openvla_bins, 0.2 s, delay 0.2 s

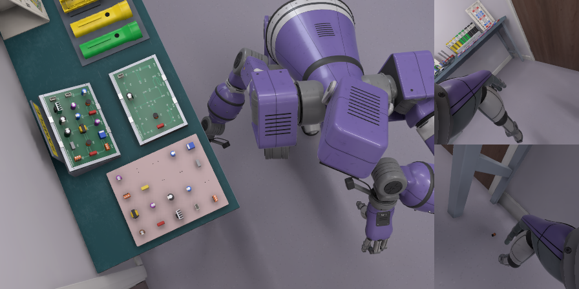R -95 54 1933, -5 23 97, -76 63 -19, 15, tips 15 26 124, 15 68 126, 6 44 75, -10 41 66. L 387 218 1295, -1 20 98, -10 -97 20, 96, tips 15 12 123, 21 -106 124, 4 -106 125, -13 -107 122. Base. Camera 2048, 2 -21 -98

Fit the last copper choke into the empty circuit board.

128 128 128 128 128 128 39 128 128 128 128 128 128 128 128 128 128 128 128 128 128 128 128 128 128 255 128 128 128 128 128 128 128 128 128 128 128 128 120 105 143
